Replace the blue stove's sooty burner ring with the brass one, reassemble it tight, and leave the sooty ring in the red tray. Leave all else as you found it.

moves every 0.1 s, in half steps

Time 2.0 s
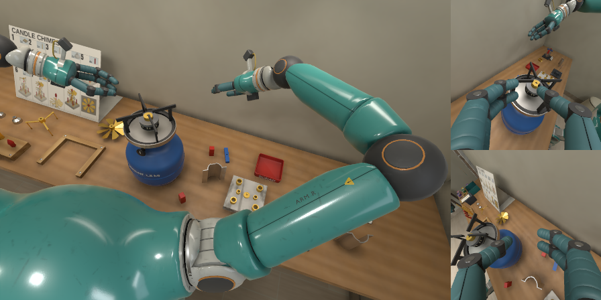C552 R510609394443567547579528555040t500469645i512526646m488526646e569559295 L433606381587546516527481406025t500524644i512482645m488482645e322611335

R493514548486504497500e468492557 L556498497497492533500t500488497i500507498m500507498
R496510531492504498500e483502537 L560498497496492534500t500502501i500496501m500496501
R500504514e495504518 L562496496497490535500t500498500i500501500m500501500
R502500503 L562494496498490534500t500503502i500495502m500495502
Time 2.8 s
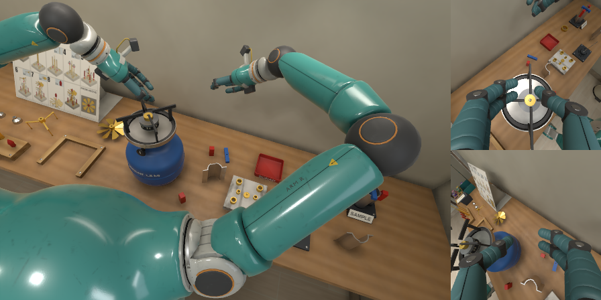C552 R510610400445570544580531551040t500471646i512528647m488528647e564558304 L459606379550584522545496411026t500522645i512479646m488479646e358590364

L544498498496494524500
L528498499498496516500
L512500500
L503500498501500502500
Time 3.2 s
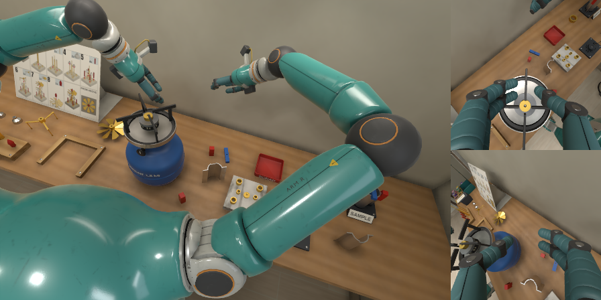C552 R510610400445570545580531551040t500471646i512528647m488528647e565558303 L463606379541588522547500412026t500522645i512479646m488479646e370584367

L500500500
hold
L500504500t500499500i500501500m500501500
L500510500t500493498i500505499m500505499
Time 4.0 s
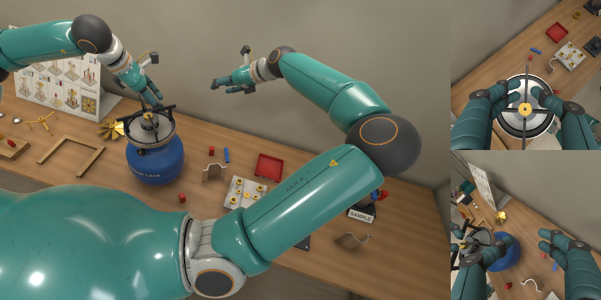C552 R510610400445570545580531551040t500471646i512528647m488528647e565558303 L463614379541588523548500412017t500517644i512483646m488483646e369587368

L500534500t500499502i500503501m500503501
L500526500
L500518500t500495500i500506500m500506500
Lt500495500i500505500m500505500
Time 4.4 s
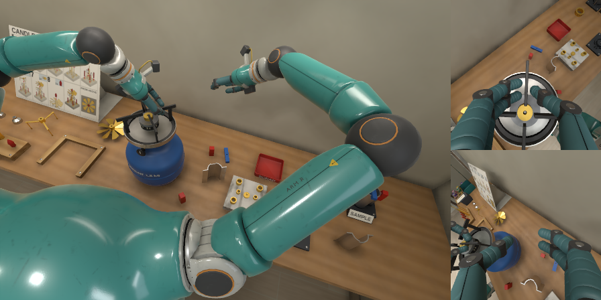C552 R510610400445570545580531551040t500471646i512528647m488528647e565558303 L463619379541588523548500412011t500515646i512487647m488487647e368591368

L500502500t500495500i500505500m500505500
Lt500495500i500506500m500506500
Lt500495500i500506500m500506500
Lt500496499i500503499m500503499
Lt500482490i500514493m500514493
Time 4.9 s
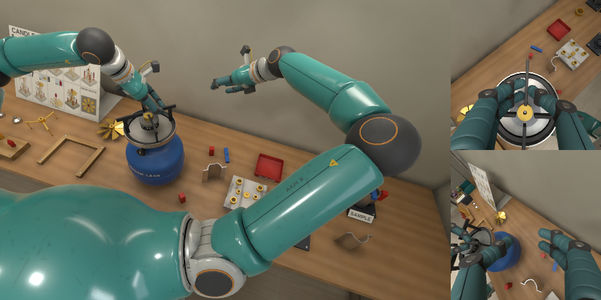C552 R510610400445570545580531551040t500471646i512528647m488528647e565558303 L463619379541588523548500412001t500510646i512492647m488492647e368591368

Lt500469479i500524485m500524485
Lt500464473i500529482m500529482
Lt500466474
Lt500465475
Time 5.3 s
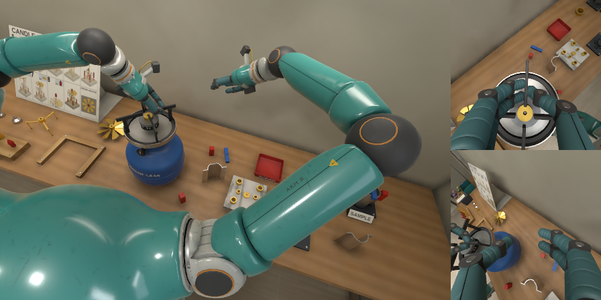C552 R510610400445570545580531551040t500471646i512528647m488528647e565558303 L464620379541588523548500412000t500508644i512493646m488493646e368591368

Lt500466475m500529482
L500494500i500529482
L500484500
L500470500
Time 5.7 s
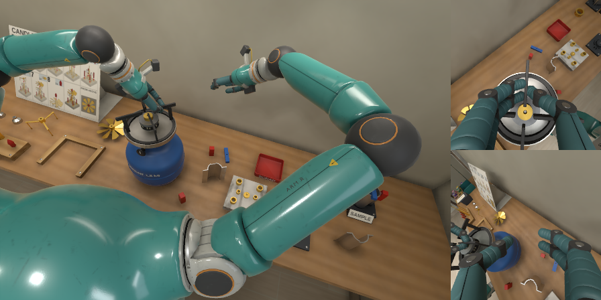C552 R510610400445570545580531551040t500471646i512528647m488528647e565558303 L463618379541588523548500412000t500508644i512493646m488493646e368590368

L500454500e504468495
L500440500
L500424500
L501426497
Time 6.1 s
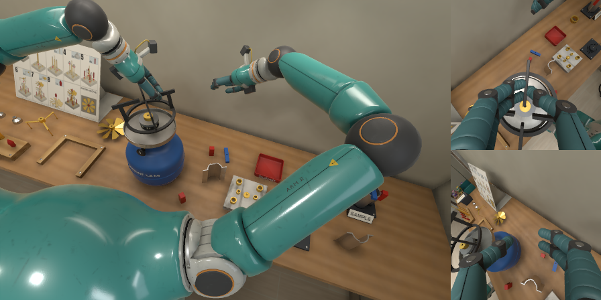C552 R510610400445570545580531551040t500471646i512528647m488528647e565558303 L464604379541588523548500412000t500508644i512493646m488493647e370583367

L499442498
L500466500
L500484500
hold
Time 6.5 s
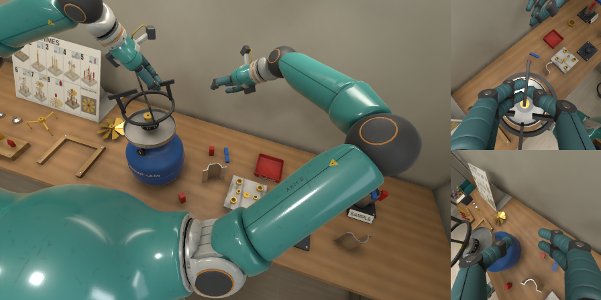C552 R510610400445570545580531551040t500471646i512528647m488528647e565558303 L464598379541588523548500412000t500508644i512493646m488492647e372579366

hold
L489498502500498500500
L474496505500494500500
L451494508498490501500
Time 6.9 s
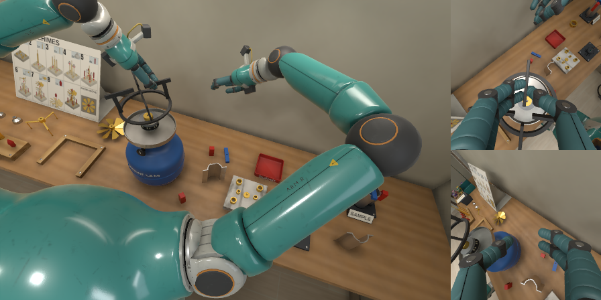C552 R510610400445570545580531551040t500471646i512528647m488528647e565558303 L460598380541588524551500414000t500508644i512493646m488493647e370579366

L433494510498488501500
L419494515500484500500
L413492516501484502500t500466476i500528483m500530481
L410492516499484503500
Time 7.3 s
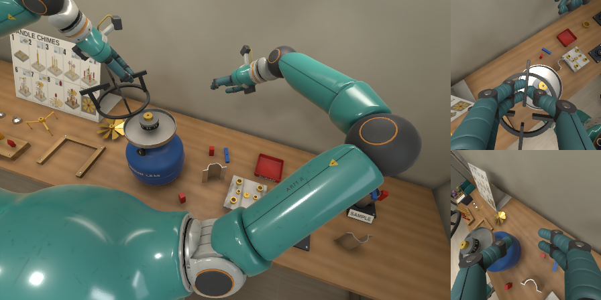C552 R510610400445570545580531551040t500471646i512528647m488528647e565558303 L442597383538588529560500420000t500508644i512493646m488492647e356580361

L412492515498482501500
L410492516498482501500e433498455
L410492516498482501500
L410490516501482502500
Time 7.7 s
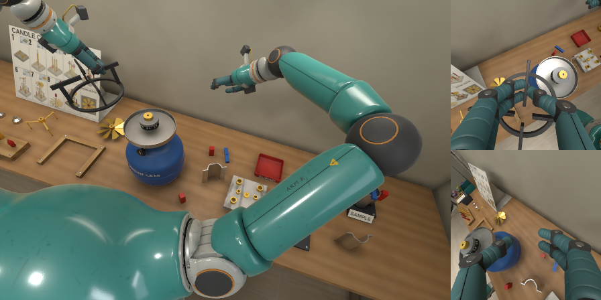C552 R510610400444570545580531551040t500471646i512528647m488528647e565558303 L423595387534588533570500429000t500508644i512493646m488493647e342581352

L410492516499484503500
L411492517498484501500
L413492516498482501500
L419492515501484502500
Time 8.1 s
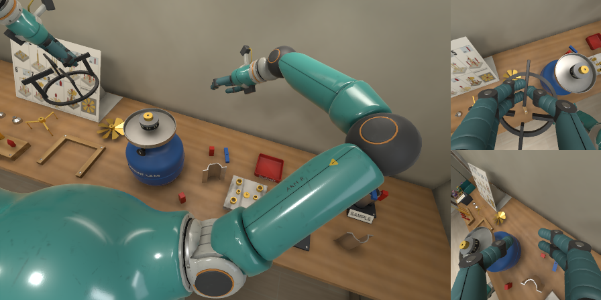C552 R510610400445570544580531551040t500471646i512528647m488528647e565558303 L404594391529588537579500438000t500508644i512493646m488493647e331582342

L425492513501486502500
L446492509498490501500
L467496505498492501500
L485498503
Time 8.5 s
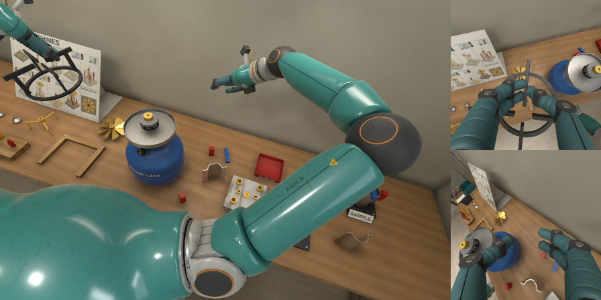C552 R510610400445570545580531551040t500471646i512528647m488528647e565558303 L393593393526588539583500444000t500508644i512493646m488492647e326582335

Lm500531480
hold
hold
hold
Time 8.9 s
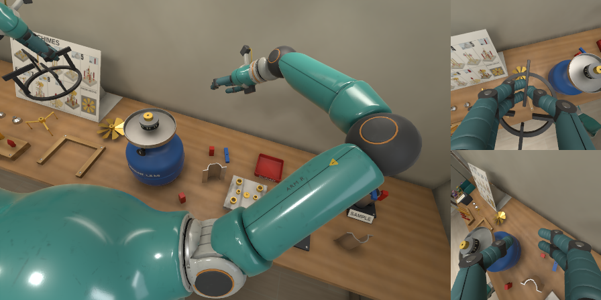C552 R510610400445570545580531551040t500471646i512528647m488528647e565558303 L393593393526588539583500444000t500508644i512493646m488493647e326582335

R502498499
R508494497500502500500
R512490497501504502500
R517486496501504504500
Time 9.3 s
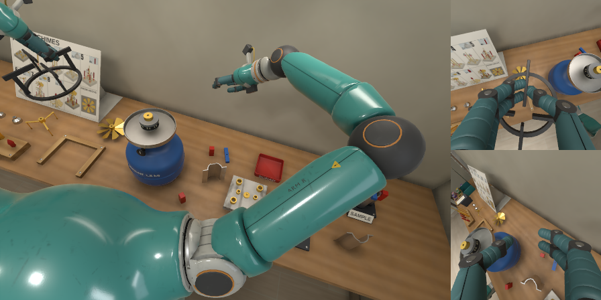C552 R511609400445570546581531550040t500471646i512528647m488528647e565558302 L393593393526588539583500444000t500508644i512493646m488493647e326582335

R523482495501506504500
R529478493501506504500
R532476491500508507500
R534474490498508508500
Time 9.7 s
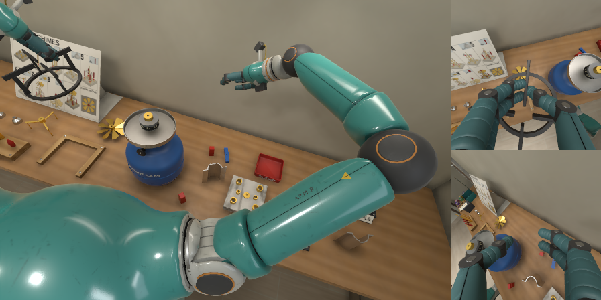C552 R518604398444567549582535546040t500471646i512528647m488528647e569560298 L393593393526588539583500444000t500508644i512493646m488493647e326582335

R536474489499508510500
R537474488499508510500e520518472
R538474485499510513500e522520471 Le499496496
R537474483497510514500
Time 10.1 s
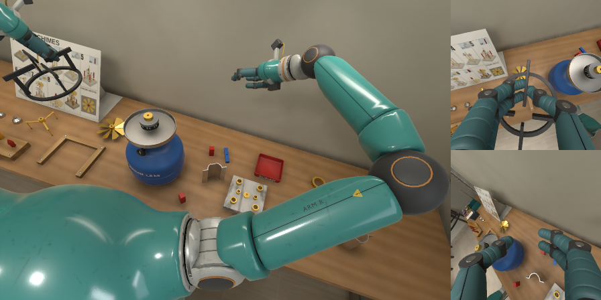C552 R526598395442563552581542540040t500471646i512528647m488528647e574565292 L393593393526588539583500444000t500508644i512493646m488493647e326582335

R534478483497508514500
R532486484495506515500
R528488484495504518500
R521492484493502519500e525546491
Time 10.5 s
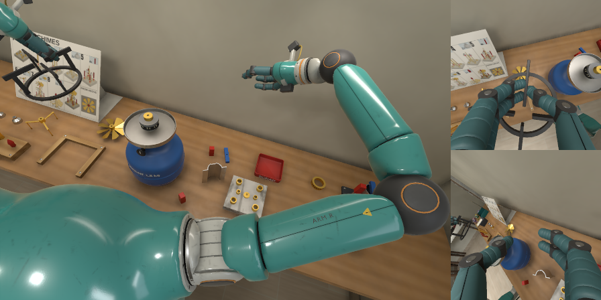C552 R532595392437557553577553535040t500471646i512528647m488528647e580574288 L393593393526588539583500444000t500508644i512493646m488493647e326581334

R512496485491500520500e522546497
R504498488491498520500e522548507
R496502491489496519500e519554514
R486504493488494518500e515556526
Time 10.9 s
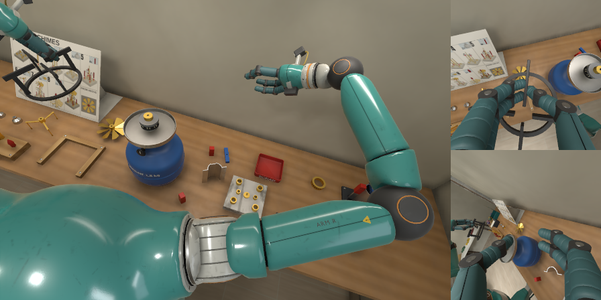C552 R532595389428551547568567532040t500471646i512528647m488528647e585584289 L393593393526588539583500444000t500508644i512493646m488493647e326581334

R475504495488490518500 Lt500467477i500528484m500532479
R465506497487488516500
R454506499484484513500
R443512501482484509500
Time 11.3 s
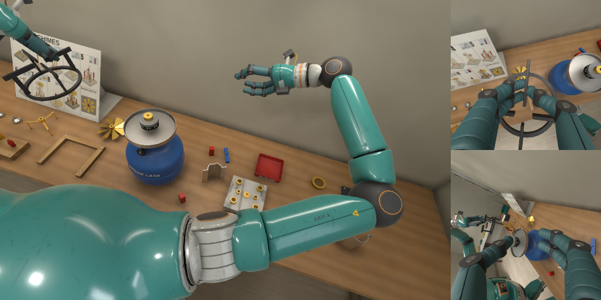C552 R524596388419547535557577530040t500471646i512528647m488528647e586596299 L393593393526588539583500444000t500508644i512493646m488493646e326581334

R434520505477484505500e486534566
R424526504474482500500e477524575
R417526501473482496500e471518576
R413522499474482493500e462510582
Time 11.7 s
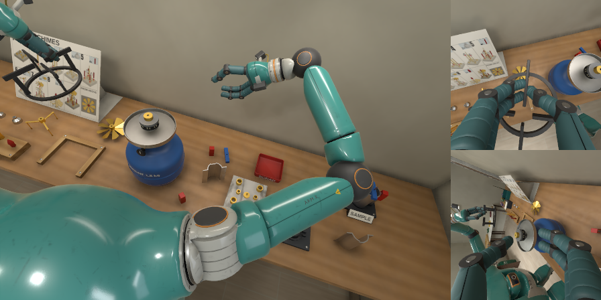C552 R507602389416552514554581522040t500471646i512528647m488528647e581602315 L393593393526588539583500444000t500508644i512493646m488493646e326582335

R410518494477482486500e457500578
R408516491478482481500e450490578
R408512486480484477500e445478574
R413510483484486472500e440470570
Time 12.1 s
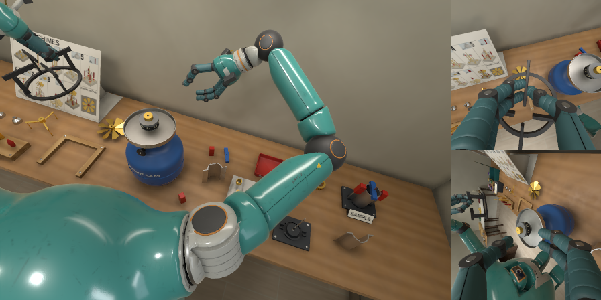C552 R487605386424565494563576516040t500471646i512528647m488528647e571600332 L393593393526588539583500444000t500508644i512493646m488493646e326581334

R416508481488486470500e435464566
R424506478491488468500e434458557
R430506476494490466500e437452546
R437504477498494463500e437448539
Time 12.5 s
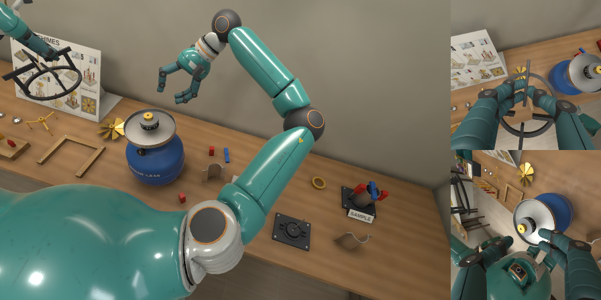C552 R471607382443581484579559518040t500471646i512528647m488528647e557591344 L393593393526588539583500444000t500508644i512493646m488493646e326581334

R445504478500496464500e434450531 L499498498
R454502480503498465500e436452527
R459500481506500465500e438448519
R466498484508502468500e443446511
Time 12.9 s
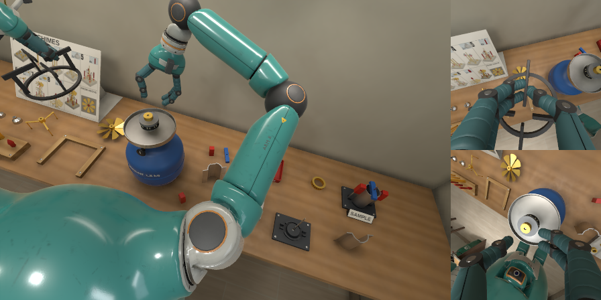C552 R462608378467593486591535520040t500471646i512528647m488528647e543580350 L393593393526588539583500444000t500508644i512493646m488493646e326581334

R474500486508502468500e449456507
R478494488510502472500e450456504
R481496489510504475500e455462501
R485496491509504477500e460464497
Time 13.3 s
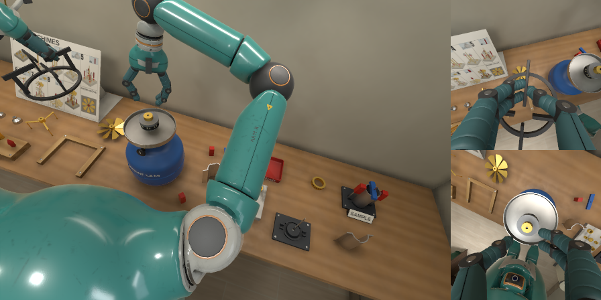C552 R458607375487599493597514519040t500471646i512528647m488528647e533571351 L393593393526588539583500444000t500508644i512493646m488493646e326582334

R488496493510504482500
R492494495509504485500 Lm500532478
R495496496507502486500
R496498498505502490500
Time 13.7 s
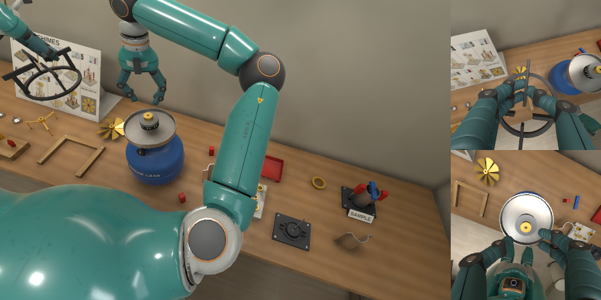C552 R456606375499600499598502518040t500471646i512528647m488528647e526566351 L393593393526588539583500444000t500508644i512493646m488493646e326581334

R497498499504502495500
hold
hold
hold
R499510498500504500500t500504500i500496500m500496500
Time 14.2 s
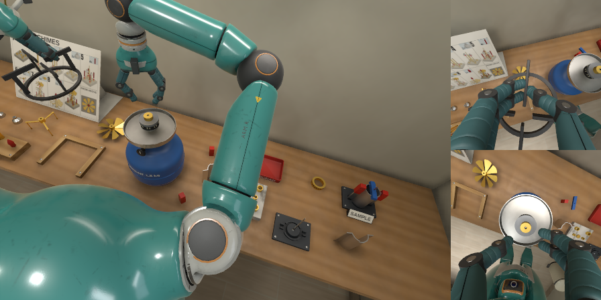C552 R456606375500600500599500517040t500471646i512528647m488528647e525565351 L393593393526588539583500444000t500508644i512493646m488493646e326581334

R499522498500510500500t500508498i500494499m500494499e503502501
R501540497500518500500t500503500i500497500m500497500e507508503
R501552497500524500500t500509497i500493498m500493498e512514504
R501556497500522500500t500499500i500500501m500500501e507518507
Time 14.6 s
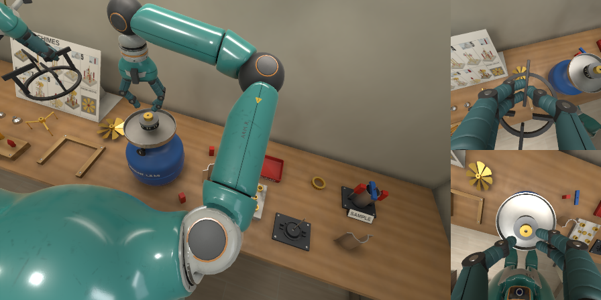C552 R456614374500600500600500504029t500477645i512523646m488523646e526567351 L393593393526588539583500444000t500508644i512493646m488493646e326581334

R500548500500514500500t500502501i500497501m500497501e504516507
R500538500t500501502i500497501m500497501
R499524498t500503501i500495500m500495500
R500512500t500505500i500494500m500494500
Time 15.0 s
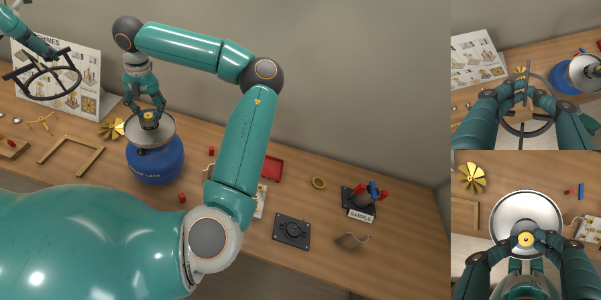C552 R456622374500600500600500498023t500479646i512519647m488519647e527570352 L393593393526588539583500444000t500508644i512493646m488493646e326581334

R502504499t500501500i500494500m500494500
Ri500494500m500494500
Ri500499500m500494500
R500502500t500508497i500495498m500496498
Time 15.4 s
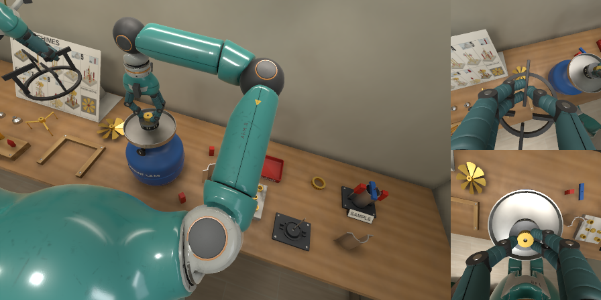C552 R456623374500600500600500498019t500479646i512516647m488514647e527570352 L393593393526588539583500444000t500508644i512493646m488493646e326581334

Rt500521491i500486494m500488494
Rt500530485i500478490m500480490 Lt500468478m500533477
R500500500500496500500t500532483i500476488m500477489
R500500500500472500500
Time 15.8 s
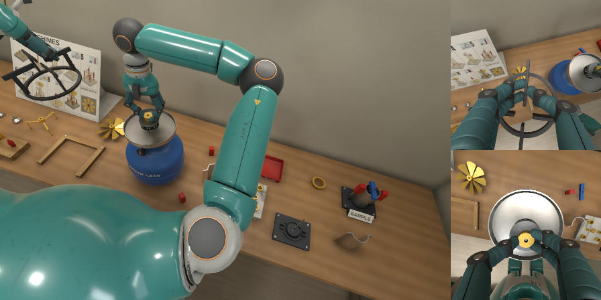C552 R456623374501600500600499499015t500482645i512515646m488513646e527570353 L393593393526588539583500444000t500508644i512493646m488493646e326582334

R500500500500440500500t500530484
R500500500500412500500
R500500500500396500500
R500500500500390500500e502516506
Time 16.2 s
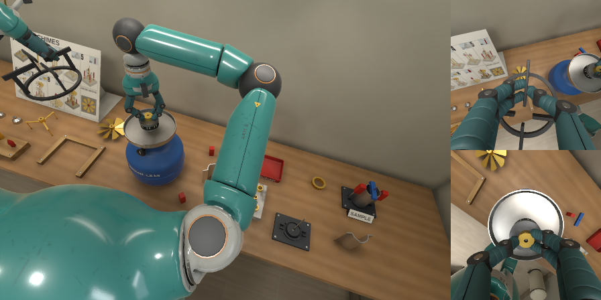C552 R456623374501600500584499554014t500482645i512515646m488513646e527574354 L393593393526588539583500444000t500508644i512493646m488493646e326581334

R500500500500386500500
R500500500500386500500
R497500499500386500500
R497500499500388500500
